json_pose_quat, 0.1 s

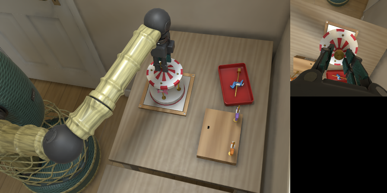R 824 -84 223, -1 1 -100, 38 92 1, 37. Camera 817 -785 1177, -7 51 -86, 98 -11 -15
{"arm": {"position": [0.824, -0.084, 0.223], "rotation": [0.007, -0.196, -0.981, -0.005], "gripper": 0.037}}

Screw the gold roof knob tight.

{"arm": {"position": [0.824, -0.083, 0.222], "rotation": [0.007, 0.030, -1.000, -0.007]}}
